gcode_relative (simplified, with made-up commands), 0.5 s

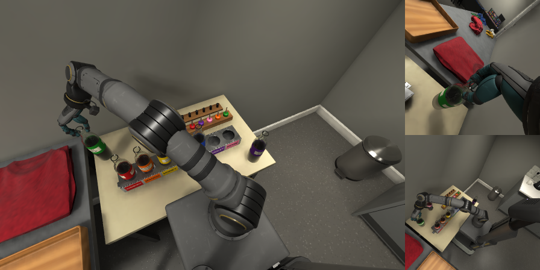R 498 359 244, 0 0 -100, 0 100 0, 18, tips 12 23 104, 18 54 105, 3 53 106. Base. Camera 5 130 733, 51 -24 -83, -43 -90 0

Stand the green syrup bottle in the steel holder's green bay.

G91 G1 X-5.8 Y-66.8 Z1.9 A0.0 B0.0 C0.0 S3.5
